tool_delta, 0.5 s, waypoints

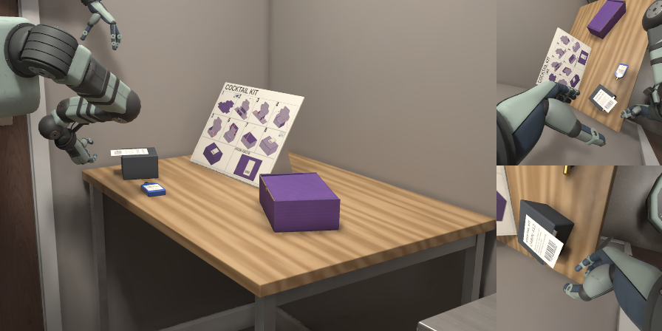R -480 455 1953, 23 6 97, 24 96 -11, 18, tips 12 18 104, 12 60 105, 6 36 63, -9 34 55. L -446 127 1969, -28 96 -8, -95 -29 -13, 81, tips 13 8 104, 18 -87 105, 3 -88 105, -10 -88 102. Base. Camera 1307, 0 25 97, 100 -1 0

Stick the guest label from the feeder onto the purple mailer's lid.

R493510510498526529499t501500500i501500500m500500500r500500500 Lt500500501i500499500r500499500 B500500500
